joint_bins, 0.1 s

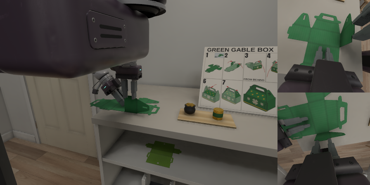R joints -24 54 9 115 1 1 24, 363 -56 84, 0 0 -100, -2 -100 0, 29. L joints -6 67 31 72 -96 -41 15, 434 4 19, -1 -65 -76, -100 1 1, 14. Torso joints 843. Base. Camera -196 -304 290, 89 33 -30, 34 -94 -2

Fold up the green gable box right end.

128 128 128 128 128 128 128 62 128 128 128 128 128 128 128 37 128 128 128 128
